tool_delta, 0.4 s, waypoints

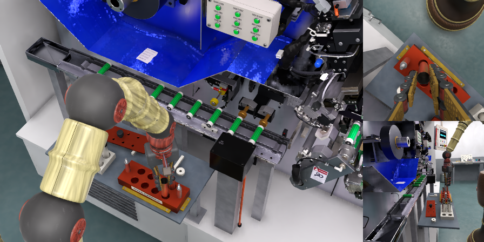R -82 1301 823, 0 100 -1, -97 -1 -26, 23. Base. Camera 1428, -2 78 63, 100 2 0

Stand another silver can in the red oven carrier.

R500500509500500500495 B500500500
